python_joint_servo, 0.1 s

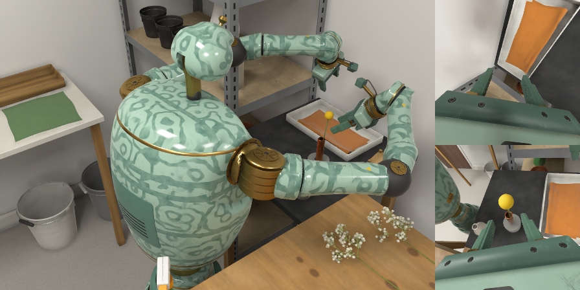R joints 87 45 -67 82 -90 103 81, 520 -160 207, -20 70 -69, 96 27 -1, 55. L joints 113 -10 -102 40 110 -97 -8, 677 -6 237, 49 18 -85, -87 4 -49, 60. Torso joints 302. Base. Camera -547 -778 1044, 53 59 -61, 73 -68 -2
right.servo_j([1.514, 0.780, -1.175, 1.437, -1.565, 1.805, 1.406])
right.gripper.move(0.055)
left.servo_j([1.966, -0.183, -1.780, 0.704, 1.916, -1.698, -0.148])
left.gripper.move(0.060)
torso.move(0.302)
base.move(0.000, 0.000, 0.000)

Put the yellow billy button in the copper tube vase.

right.servo_j([1.574, 0.809, -1.205, 1.338, -1.571, 1.918, 1.272])
